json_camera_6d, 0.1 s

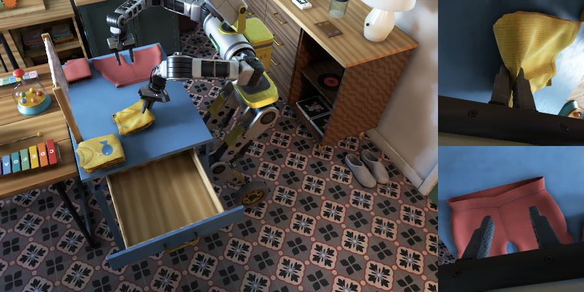R -437 -399 1708, 0 65 76, -92 30 -26, 50. L -327 -157 1618, -46 71 53, -79 -7 -60, 7. Base. Camera 1949, 0 -65 -76
{"right": {"position": [-0.437, -0.399, 1.708], "rotation": [0.394, 0.700, -0.595, -0.919, 0.300, -0.256], "gripper": 0.050}, "left": {"position": [-0.327, -0.157, 1.618], "rotation": [0.394, 0.697, -0.599, -0.794, -0.069, -0.604], "gripper": 0.007}, "base": [0.000, 0.000, 0.000]}

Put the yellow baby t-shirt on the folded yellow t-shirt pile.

{"right": {"position": [-0.437, -0.399, 1.708], "rotation": [0.394, 0.700, -0.595, -0.919, 0.299, -0.256], "gripper": 0.050}, "left": {"position": [-0.332, -0.167, 1.601], "rotation": [0.394, 0.696, -0.600, -0.815, -0.036, -0.578], "gripper": 0.006}, "base": [0.000, 0.000, 0.000]}
